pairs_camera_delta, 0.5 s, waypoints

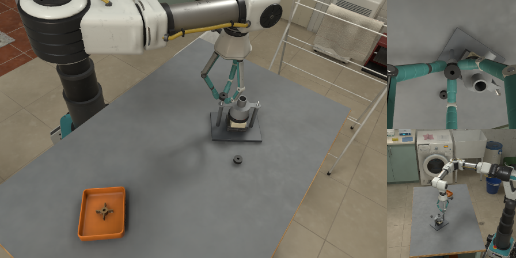R 81 -91 833, -7 64 76, 100 1 8, 19, tips 0 -15 199, 14 9 199, -14 9 199. Base. Camera 706, 7 -64 -76

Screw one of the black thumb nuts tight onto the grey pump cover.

position x=-1 y=+6 z=+9 rotation rx=+0.7 ry=-6.9 rz=-8.1 grip=-15 thumb thumb_x=+0 thumb_y=+7 thumb_z=-2 index index_x=-13 index_y=-6 index_z=-5 middle middle_x=+13 middle_y=-7 middle_z=-4 | base forward=+0 left=+0 turn_left=+0.0
